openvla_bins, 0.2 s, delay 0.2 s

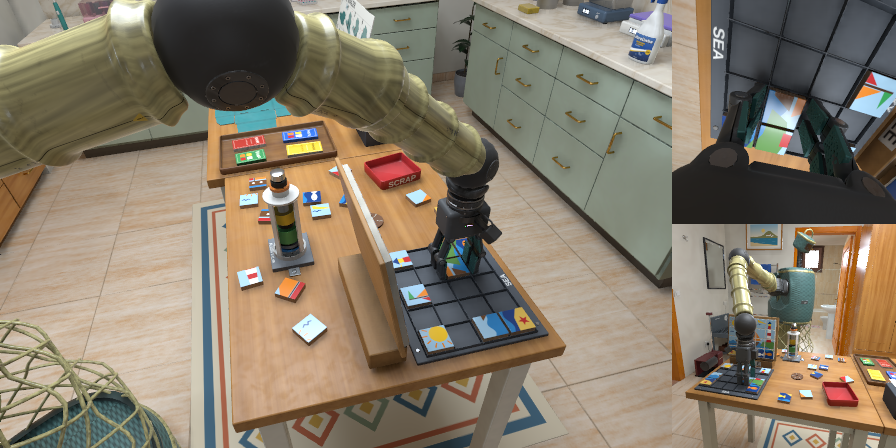R 237 76 865, 6 77 63, -98 18 -13, 55. Base. Camera 653, -6 -77 -63

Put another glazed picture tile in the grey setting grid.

123 116 125 128 130 131 126 128 128 128
